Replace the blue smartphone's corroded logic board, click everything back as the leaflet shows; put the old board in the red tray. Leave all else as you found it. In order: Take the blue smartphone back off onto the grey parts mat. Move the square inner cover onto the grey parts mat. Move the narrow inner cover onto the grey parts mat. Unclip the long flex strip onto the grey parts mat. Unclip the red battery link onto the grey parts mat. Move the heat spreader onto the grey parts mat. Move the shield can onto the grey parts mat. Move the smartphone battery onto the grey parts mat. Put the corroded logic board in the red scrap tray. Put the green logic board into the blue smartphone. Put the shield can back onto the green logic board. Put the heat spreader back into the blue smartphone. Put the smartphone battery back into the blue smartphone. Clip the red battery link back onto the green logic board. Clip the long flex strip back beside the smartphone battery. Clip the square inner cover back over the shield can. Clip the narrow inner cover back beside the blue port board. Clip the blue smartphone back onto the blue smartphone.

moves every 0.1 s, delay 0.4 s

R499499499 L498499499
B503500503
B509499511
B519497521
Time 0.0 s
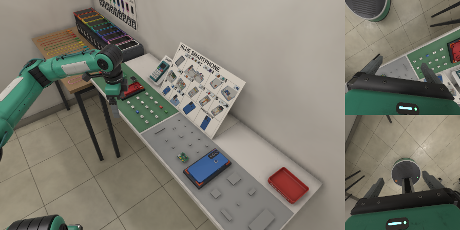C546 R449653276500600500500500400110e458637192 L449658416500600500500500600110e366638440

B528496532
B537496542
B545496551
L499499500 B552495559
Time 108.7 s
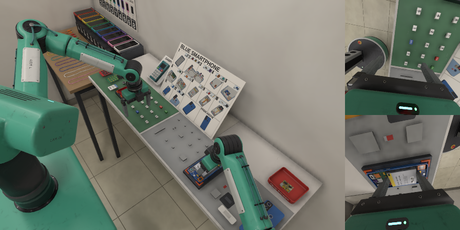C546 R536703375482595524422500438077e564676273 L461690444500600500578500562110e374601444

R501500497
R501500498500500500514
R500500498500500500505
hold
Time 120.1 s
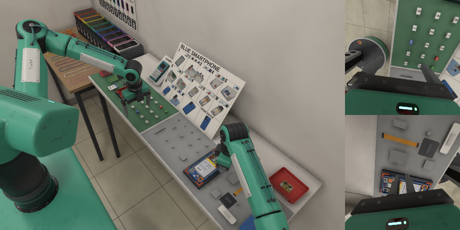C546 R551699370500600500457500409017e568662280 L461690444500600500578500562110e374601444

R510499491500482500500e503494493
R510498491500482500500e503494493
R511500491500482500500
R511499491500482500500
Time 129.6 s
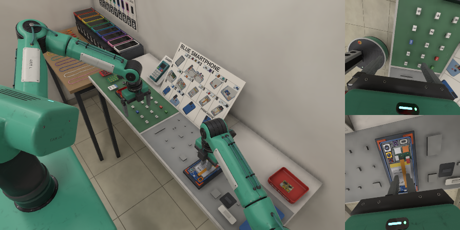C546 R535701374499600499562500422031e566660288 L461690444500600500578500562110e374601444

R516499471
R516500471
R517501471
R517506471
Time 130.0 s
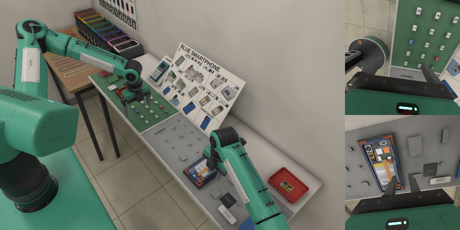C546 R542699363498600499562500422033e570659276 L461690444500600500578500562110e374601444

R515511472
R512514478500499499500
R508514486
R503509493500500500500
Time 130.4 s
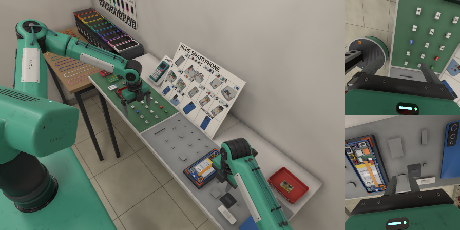C546 R549700351498600499562500422033e572658263 L461690444500600500578500562110e374601444

hold
hold
hold
hold
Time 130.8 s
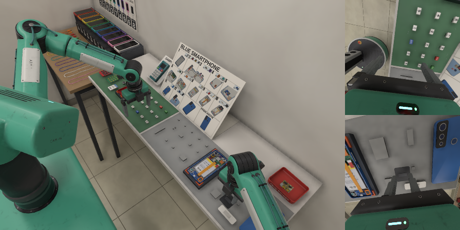C546 R554706344499600499563500422033e572660253 L461690444500600500578500562110e374601444

hold
R499505499500502500500
R499510500500503500500
R499511500
R500506499
R499503499
hold
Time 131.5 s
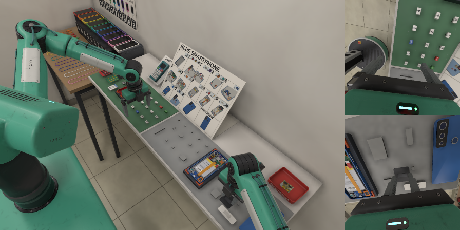C546 R554706343499600499562500421033e572661252 L461690444500600500578500562110e374601444

hold
R499501499500500500491
hold
hold
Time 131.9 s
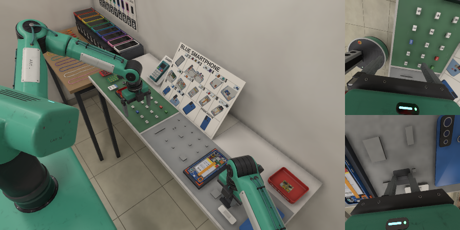C546 R553710344499600499560500420033e572662252 L461690444500600500578500562110e374601444

hold
hold
R500501499500500500496
hold
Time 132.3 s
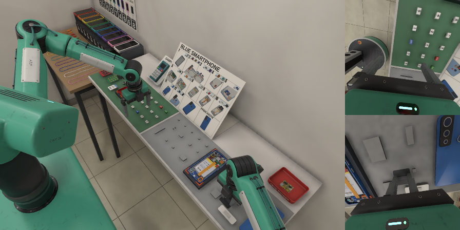C546 R553710344499600499560500420027e572662253 L461690444500600500578500562110e374601444

hold
R500496499
R500491499
R499486503e503490505
R498482507e503490511
R498480516
R497481523
R497486528
R497493528500499500500
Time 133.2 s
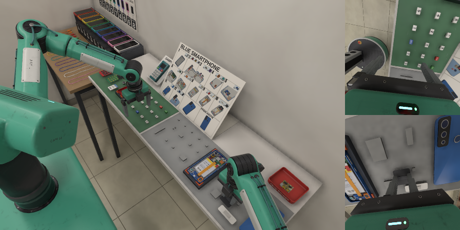C546 R553707344499600499560500420027e572660253 L461690444500600500578500562110e374601444

R497497527
R497499527
R497500527
R497500527501499500500
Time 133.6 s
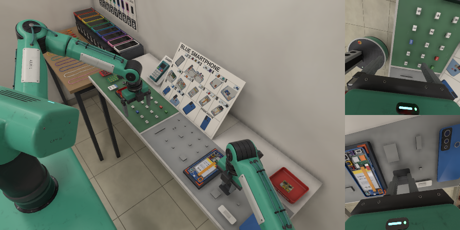C546 R552700353499600499560500420027e572658263 L461690444500600500578500562110e374601444

R497499527
R498500527
R498501527
R497503525
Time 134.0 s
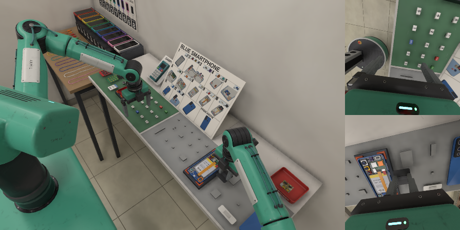C546 R551699365499600499561500421027e571658275 L461690444500600500578500562110e374601444

R497503519
R499503512
Re498497506
R500500500500499500500
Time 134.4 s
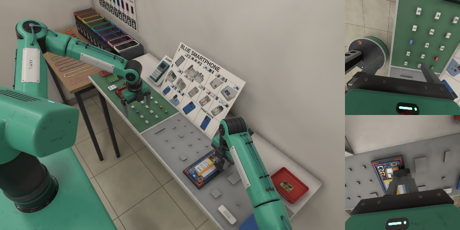C546 R550700377498600499562500421027e567657286 L461690444500600500578500562110e374601444

hold
R499499499
hold
hold
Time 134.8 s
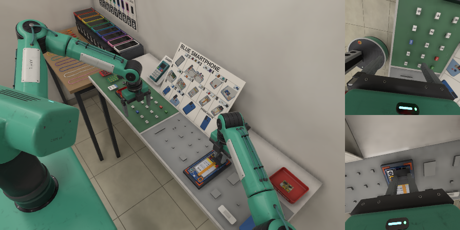C546 R550701383499600499562500421027e565657292 L461690444500600500578500562110e374601444

hold
hold
hold
hold
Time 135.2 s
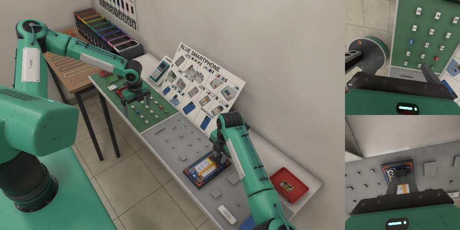C546 R549701383499600499562500422027e565656292 L461690444500600500578500562110e374601444

hold
R500502498
R501505498501500499500
R501505498
R500504498
R499503498
R499503499
R500501499
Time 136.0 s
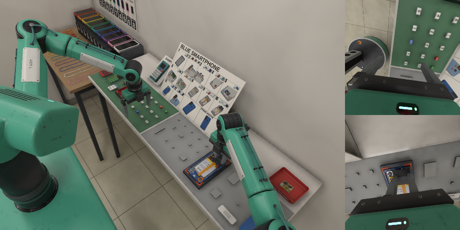C546 R550703383500600500562500422027e565657292 L461690444500600500578500562110e374601444

R500500498500500500515
R500499498500500500504
hold
hold
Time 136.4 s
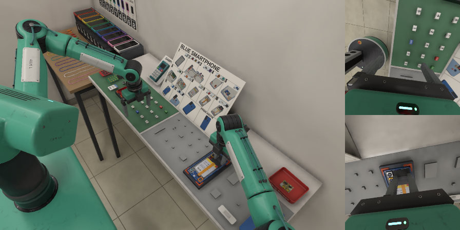C546 R550704383500600500562500422027e565658291 L461690444500600500578500562110e374601444

hold
hold
R499495499
R500491498
R500490493
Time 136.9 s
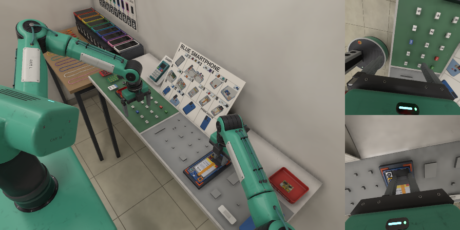C546 R550704383500600500562500422031e565658291 L461690444500600500578500562110e374601444

R500493485500500500503
R499494472
R499495460
R500496454
R500498453
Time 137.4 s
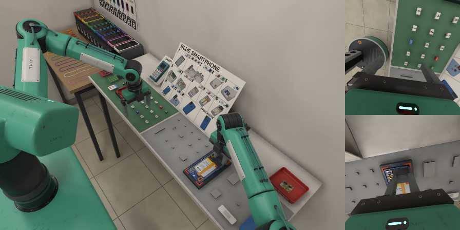C546 R550701382500600500562500422031e566657291 L461690444500600500578500562110e374601444

R499499454e508500458
R499500454e506499459
R500499454e504500458
R500500453e502500456
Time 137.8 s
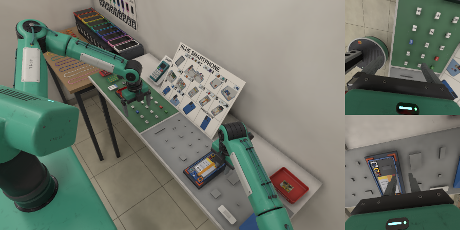C546 R550699368500600500562500422034e570658278 L461690444500600500578500562110e374601444

R499504453e500500455
R499509456e498500457
R499511466e496503468
R500510478e497502478
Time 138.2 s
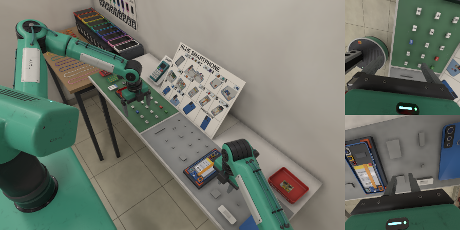C546 R550699349500600500562500422034e573658260 L461690444500600500578500562110e374601444

R499506490e498502491
hold
hold
hold
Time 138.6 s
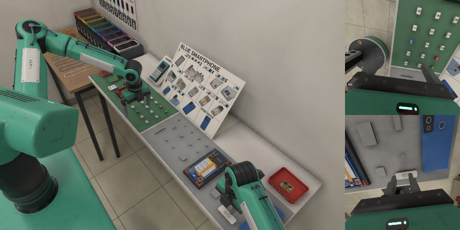C546 R550702332500600500562500422034e572658242 L461690444500600500578500562110e374601444

hold
hold
hold
R500505499500501501500
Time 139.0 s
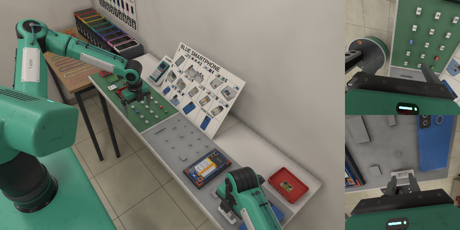C546 R550704330500600500562500422034e571658240 L461690444500600500578500562110e375601444

R500510498500502501500
R500510498
R500506499
R500503499
hold
R500500499500500499490
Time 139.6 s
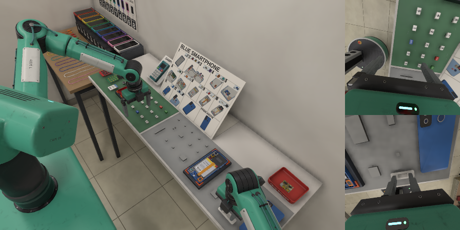C546 R550706330499600499561500421034e571659239 L461690444500600500578500562110e375601444

hold
R500500499500500500500
hold
hold
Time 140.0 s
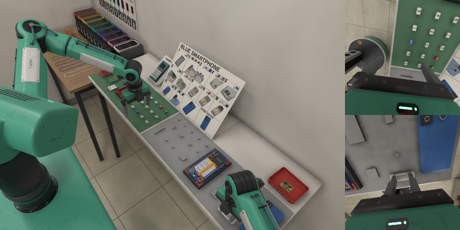C546 R550708330499600499561500421034e571660239 L461690444500600500578500562110e374601444

R500500499500500500496
hold
hold
R500496499
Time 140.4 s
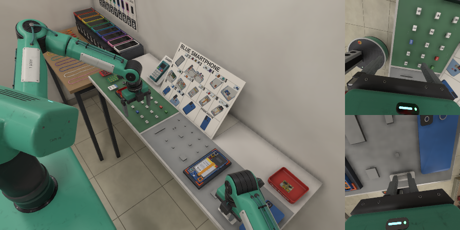C546 R550708330499600499561500421027e571660239 L461690444500600500578500562110e375601444

R499491500
R496486504
R493484509
R487484518
R481485526
R478490530
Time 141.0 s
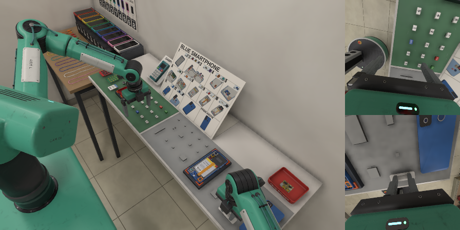C546 R550706330499600499561500421027e571660239 L461690444500600500578500562110e375601444

R478495531
R478499531501499500500
R478499531e497501538
R478500530
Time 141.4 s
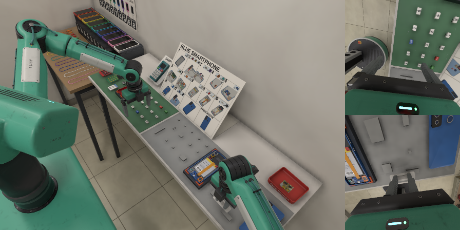C546 R544700338499600499561500421027e572659249 L461690444500600500578500562110e375601444

R479500530
R479502530
R480503529
R484503522
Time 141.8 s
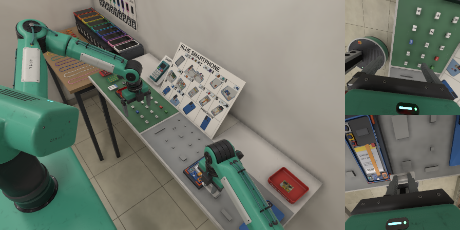C546 R535699352499600499562500421027e572660265 L461690444500600500578500562110e375601444

R490502513
R495501505
hold
R500500498500499500500
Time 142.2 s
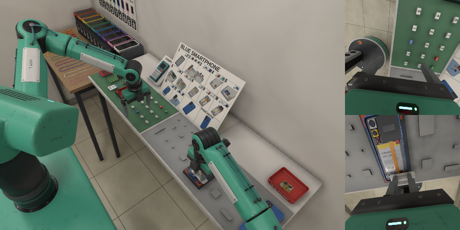C546 R526700364499600499562500421027e568661281 L461690444500600500578500562110e374601444

hold
R500499499500500500500
hold
hold
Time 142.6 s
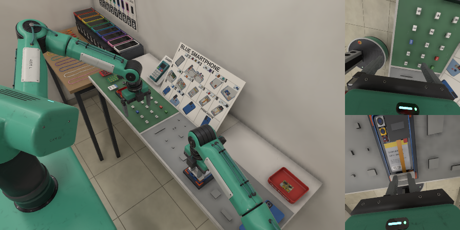C546 R524701367499600500562500421027e567662285 L461690444500600500578500562110e374601444

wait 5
R499502498
R499504498500501500500
R499505498
R499504499
R499503499
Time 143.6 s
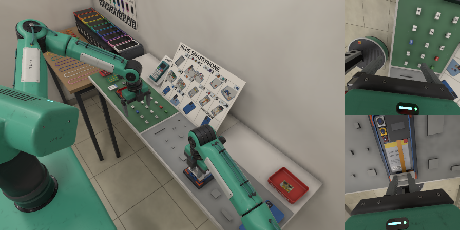C546 R524701367499600500562500422027e567662285 L461690444500600500578500562110e374601444

R500503498
R500501498
R500499498500500500514
R500498498500500500505
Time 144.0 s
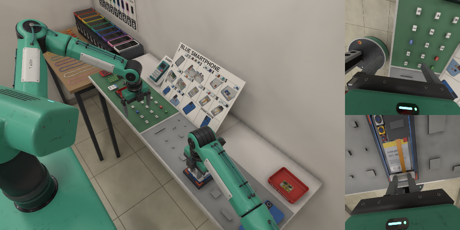C546 R524703367499600500561500421027e566663285 L461690444500600500578500562110e374601444

hold
R500499499
hold
hold
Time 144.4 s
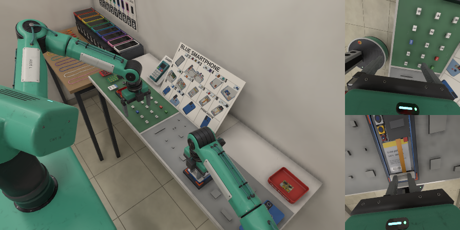C546 R524704367499600500562500421029e566663285 L461690444500600500578500562110e374601444

hold
R499495499
R500491498
R505490494
R512493489500500500540
R524494480500500500540e509493476
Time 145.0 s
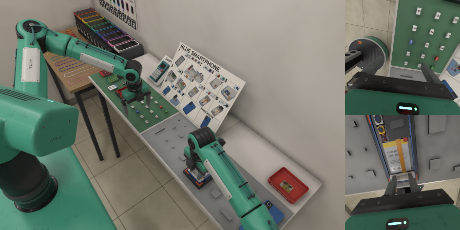C546 R524704367499600500561500421032e566663285 L461690444500600500578500562110e374601444

R534495472500500500538e511492465
R539496468e511493458
R539497467e508494458
R540498468
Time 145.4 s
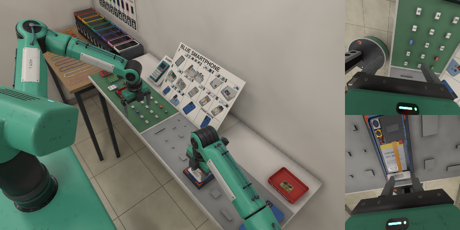C546 R527700364499600500562500421056e567662282 L461690444500600500578500562110e374601444

R539499468
R539500468
R539500468
R539500468
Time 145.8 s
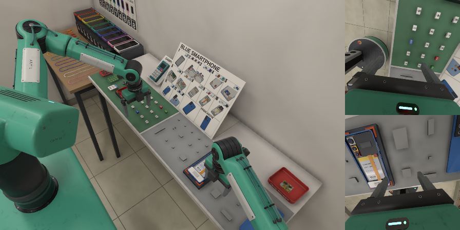C546 R544699352499600500562500421083e572659266 L461690444500600500578500562110e374601444

R539501468
R539506467
R538510469500499500500e496495471
R529512476
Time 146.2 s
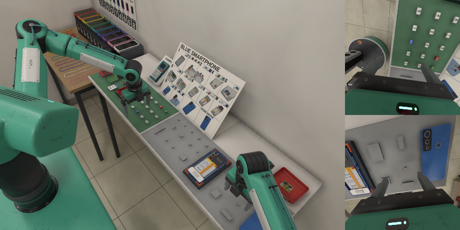C546 R560699339499600500562501421083e573657249 L461690444500600500578500562110e374601444

R518511485
R507507493
R502502498
hold
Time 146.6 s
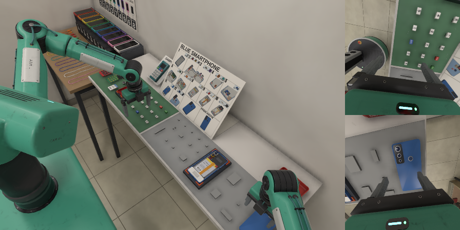C546 R576702326498600500562501422083e571655235 L461690444500600500578500562110e374601444

hold
R499499499
hold
hold
hold
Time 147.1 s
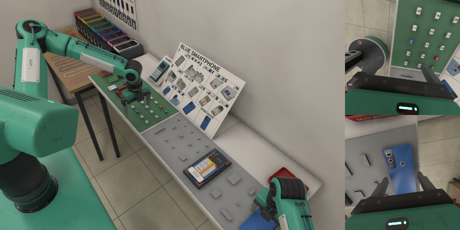C546 R580705324499600500562501422083e571655231 L461690444500600500578500562110e374601444

hold
hold
R499505500
R499510500
R499510500
R500505499
R500502499
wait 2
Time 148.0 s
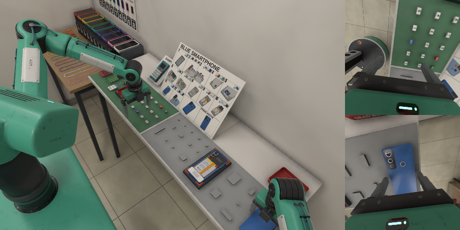C546 R579707324498600500562501422083e571656231 L461690444500600500578500562110e374601444

R499499499500500499488
hold
hold
hold
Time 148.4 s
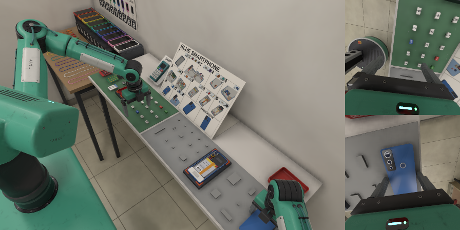C546 R580709324499600500562501422083e570656231 L461690444500600500578500562110e374601444

R500499499500500500494
hold
R499499500
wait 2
R500495499
R499490500
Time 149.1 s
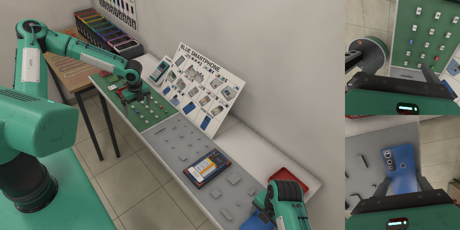C546 R580709324499600500562500422075e570656231 L461690444500600500578500562110e374601444

R496486503
R491485509
R484484520
R477484528
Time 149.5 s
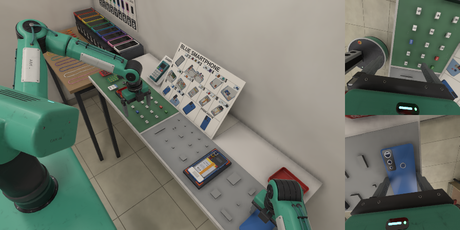C546 R580708324499600499562500422075e570656231 L461690444500600500578500562110e374601444

R473487533e506498535
R473492533
R473497533
R473499532
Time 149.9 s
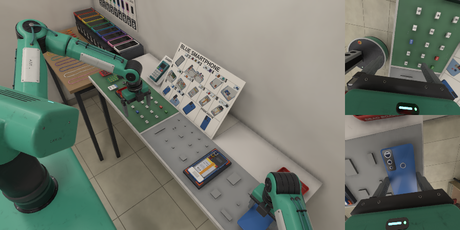C546 R576703328499600500562500422075e572655235 L461690444500600500578500562110e374601444

R473499532
R473499532
R473499533
R473500533
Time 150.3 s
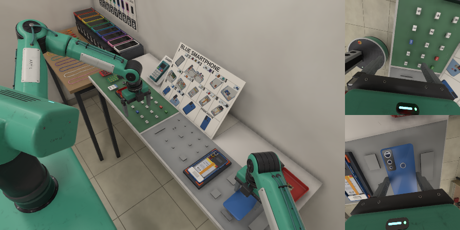C546 R565699342500600499562500422075e573655250 L461690444500600500578500562110e374601444

R474500532e493501539
R474501531e492500537
R474501532501500501500e490501538
R474503530
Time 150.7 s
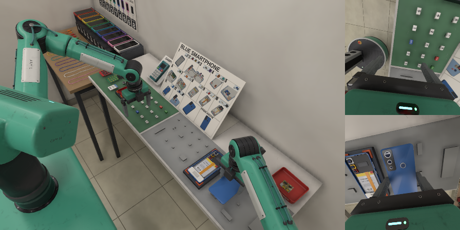C546 R554699356500600499562500422075e572657266 L461690444500600500578500562110e374601444

R480503523
R488502514
R495500505
hold
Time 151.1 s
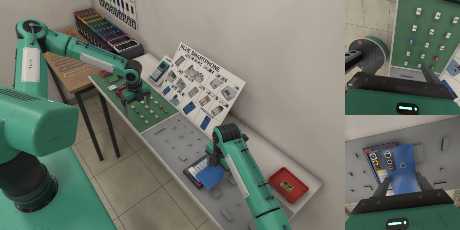C546 R543700370499600499562500422075e569658281 L461690444500600500578500562110e374601444

R500499499
hold
hold
hold
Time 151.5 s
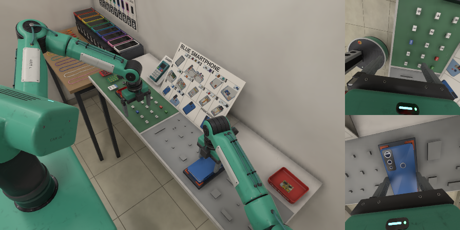C546 R537701377499600499562500422075e566659289 L461690444500600500578500562110e374601444

hold
hold
hold
hold
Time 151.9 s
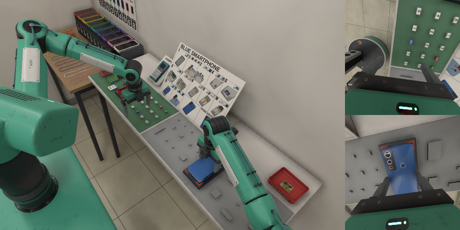C546 R537701377499600500562501422075e566659289 L461690444500600500578500562110e374601444

hold
R500503498
R500506498500501499500
R500506498
R500504499
R500504498
R500503498
R500501498
R500500498500500500514
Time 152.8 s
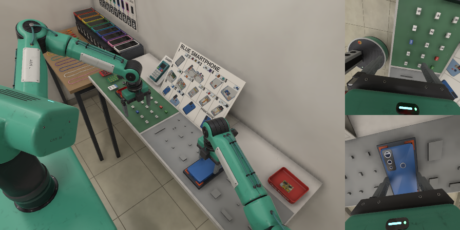C546 R537703377500600500562500421075e566660289 L461690444500600500578500562110e374601444

R500500498500500500508
hold
R500498499
hold
